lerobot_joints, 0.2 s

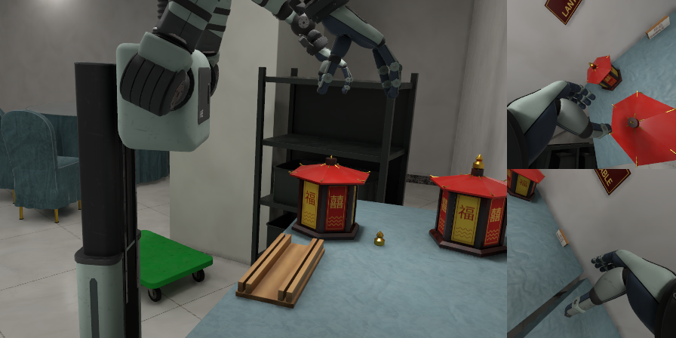R joints 157 -14 -68 113 -65 -21 -8, 428 -368 459, 0 0 -100, 100 0 0, 81, tips 13 -10 103, 18 89 104, 3 90 105, -11 90 102. L joints 170 -19 -38 122 -41 -18 -1, 452 266 430, 0 -1 -100, -100 0 0, 51, tips 13 -7 104, 18 -71 105, 3 -71 105, -11 -71 102. Torso joints 837. Base. Camera 330 -1062 487, -7 97 -22, 100 8 4
{"right_j1.pos": 157.2, "right_j2.pos": -14.0, "right_j3.pos": -67.6, "right_j4.pos": 112.7, "right_j5.pos": -65.4, "right_j6.pos": -21.5, "right_j7.pos": -7.5, "right_grip.pos": 100, "right_thumb_x.pos": 12.5, "right_thumb_y.pos": -10.3, "right_thumb_z.pos": 103.3, "right_index_x.pos": 17.7, "right_index_y.pos": 89.0, "right_index_z.pos": 104.3, "right_middle_x.pos": 3.3, "right_middle_y.pos": 89.6, "right_middle_z.pos": 105.3, "right_ring_x.pos": -10.5, "right_ring_y.pos": 89.9, "right_ring_z.pos": 102.2, "left_j1.pos": 169.7, "left_j2.pos": -19.2, "left_j3.pos": -37.6, "left_j4.pos": 122.4, "left_j5.pos": -41.1, "left_j6.pos": -17.6, "left_j7.pos": -1.4, "left_grip.pos": 64, "left_thumb_x.pos": 13.1, "left_thumb_y.pos": -7.1, "left_thumb_z.pos": 104.4, "left_index_x.pos": 18.2, "left_index_y.pos": -71.3, "left_index_z.pos": 105.4, "left_middle_x.pos": 2.8, "left_middle_y.pos": -70.9, "left_middle_z.pos": 105.2, "left_ring_x.pos": -10.5, "left_ring_y.pos": -71.2, "left_ring_z.pos": 102.2, "t1.pos": 836.6, "forward.pos": 0.0, "left.pos": 0.0, "turn_left.pos": 0.0}

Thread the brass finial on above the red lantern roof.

{"right_j1.pos": 157.3, "right_j2.pos": -14.2, "right_j3.pos": -67.7, "right_j4.pos": 113.0, "right_j5.pos": -65.5, "right_j6.pos": -21.5, "right_j7.pos": -7.6, "right_grip.pos": 100, "right_thumb_x.pos": 12.5, "right_thumb_y.pos": -10.3, "right_thumb_z.pos": 103.3, "right_index_x.pos": 17.8, "right_index_y.pos": 89.0, "right_index_z.pos": 104.3, "right_middle_x.pos": 3.3, "right_middle_y.pos": 89.6, "right_middle_z.pos": 105.3, "right_ring_x.pos": -10.6, "right_ring_y.pos": 89.9, "right_ring_z.pos": 102.2, "left_j1.pos": 169.9, "left_j2.pos": -19.2, "left_j3.pos": -37.7, "left_j4.pos": 122.6, "left_j5.pos": -41.1, "left_j6.pos": -17.6, "left_j7.pos": -1.6, "left_grip.pos": 64, "left_thumb_x.pos": 13.1, "left_thumb_y.pos": -6.9, "left_thumb_z.pos": 104.4, "left_index_x.pos": 18.2, "left_index_y.pos": -71.5, "left_index_z.pos": 105.4, "left_middle_x.pos": 2.8, "left_middle_y.pos": -71.0, "left_middle_z.pos": 105.2, "left_ring_x.pos": -10.5, "left_ring_y.pos": -71.0, "left_ring_z.pos": 102.2, "t1.pos": 836.6, "forward.pos": -5.0, "left.pos": 22.0, "turn_left.pos": 6.5}
